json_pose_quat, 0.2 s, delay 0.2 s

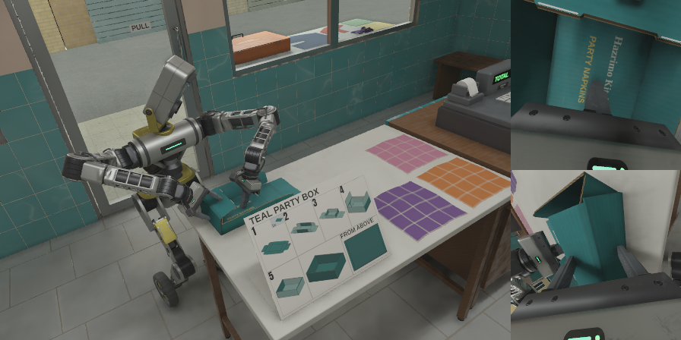R 452 -50 907, 10 68 -73, -10 -72 -68, 76. L 469 73 857, -4 -34 -94, -99 14 -1, 0. Base. Camera 1429 -540 1732, -69 49 -54, 63 77 -10
{"right": {"position": [0.452, -0.050, 0.907], "rotation": [0.367, -0.928, 0.064, -0.031], "gripper": 0.076}, "left": {"position": [0.469, 0.073, 0.857], "rotation": [0.130, 0.645, -0.744, 0.118], "gripper": 0.000}, "base": [0.000, 0.000, 0.000]}

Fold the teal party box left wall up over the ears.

{"right": {"position": [0.452, -0.050, 0.895], "rotation": [0.307, -0.949, 0.065, -0.021], "gripper": 0.066}, "left": {"position": [0.468, 0.073, 0.852], "rotation": [0.132, 0.644, -0.744, 0.115]}}
